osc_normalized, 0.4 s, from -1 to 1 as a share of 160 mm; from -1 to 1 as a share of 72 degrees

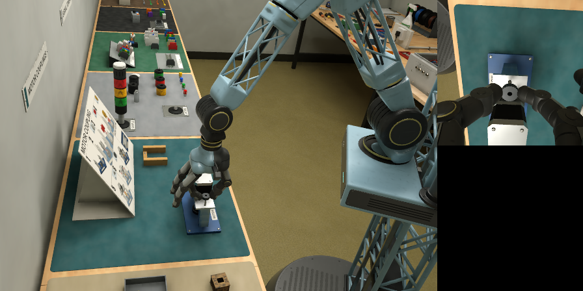R 557 249 143, -1 0 -100, 90 44 -1, 19, tips 0 -23 175, 30 94 176, 0 20 177, -30 94 176. Camera 350 1156 930, 17 -82 -55, -96 -27 10

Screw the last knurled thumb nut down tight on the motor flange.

[-0.002, 0.000, -0.051, 0.000, 0.000, 0.000, 0.94, 0.000, 0.000, 0.000, 0.000, 0.000, 0.000, 0.000, 0.000, 0.000, 0.000, 0.000, 0.000]
